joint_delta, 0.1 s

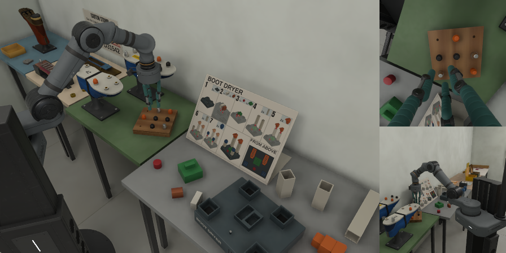R joints 75 -8 42 81 -19 68 -9, 269 -547 157, -1 1 -100, 97 24 -1, 34. Torso joints 810. Base. Camera -899 -469 992, 75 -16 -65, -24 -97 -4

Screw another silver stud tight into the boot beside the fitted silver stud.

R527497563472512457366500 B500500500
